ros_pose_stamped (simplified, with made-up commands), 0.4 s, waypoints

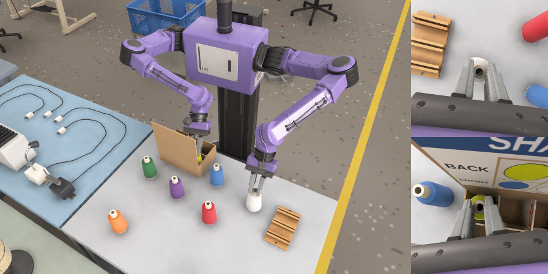R 499 85 112, 52 11 -85, 22 -98 1, 20. L 563 360 108, 46 1 -89, 2 -100 0, 21. Base. Camera 1154 535 1007, -59 -36 -72, -47 88 -5
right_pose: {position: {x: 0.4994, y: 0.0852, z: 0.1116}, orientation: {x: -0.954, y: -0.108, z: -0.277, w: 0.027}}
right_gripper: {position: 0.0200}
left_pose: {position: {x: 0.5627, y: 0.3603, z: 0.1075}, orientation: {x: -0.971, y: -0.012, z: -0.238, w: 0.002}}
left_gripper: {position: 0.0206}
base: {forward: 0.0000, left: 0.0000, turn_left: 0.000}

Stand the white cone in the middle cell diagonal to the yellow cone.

right_pose: {position: {x: 0.4997, y: 0.0855, z: 0.1189}, orientation: {x: -0.954, y: -0.108, z: -0.277, w: 0.027}}
right_gripper: {position: 0.0380}
left_pose: {position: {x: 0.5629, y: 0.3605, z: 0.1143}, orientation: {x: -0.971, y: -0.012, z: -0.238, w: 0.002}}
left_gripper: {position: 0.0001}
base: {forward: -0.0001, left: 0.0000, turn_left: 0.000}
